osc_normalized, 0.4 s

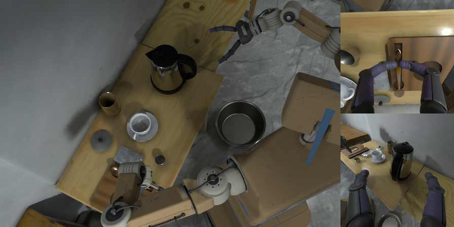R 556 -18 270, 22 88 -42, 97 -24 0, 126, tips 0 -74 146, 0 74 147. L 214 486 48, 8 7 -99, -64 77 0, 2, tips 0 11 130, 0 -7 130. Base. Camera -113 408 1513, 36 -10 -93, -42 -90 -7

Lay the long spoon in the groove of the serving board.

[0.000, 0.000, 0.000, 0.000, 0.000, 0.000, -1.00, 0.000, 0.000, 0.000, 0.000, 0.000, 0.000, -0.003, 0.006, -0.069, 0.004, 0.001, -0.003, 1.00, 0.000, 0.000, 0.000, 0.000, 0.000, 0.000, 0.000, 0.000, 0.000]
